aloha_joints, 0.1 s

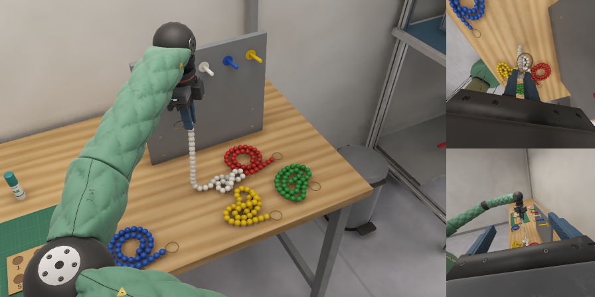R joints 38 53 19 117 -65 75 -15, 603 -442 529, 48 87 -7, 88 -48 3, 110. L joints 97 28 -84 89 -81 98 94, 825 29 252, -5 -4 -100, 52 -85 1, 14. Torso joints 593. Camera 236 500 859, 52 -51 -68, -72 -69 -3
[1.688, 0.483, -1.468, 1.560, -1.412, 1.705, 1.643, 0.13, 0.663, 0.917, 0.339, 2.039, -1.136, 1.306, -0.267, 1.00, 0.593]

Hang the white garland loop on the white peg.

[1.711, 0.438, -1.456, 1.549, -1.402, 1.740, 1.530, 0.00, 0.664, 0.917, 0.339, 2.039, -1.136, 1.306, -0.267, 1.00, 0.593]
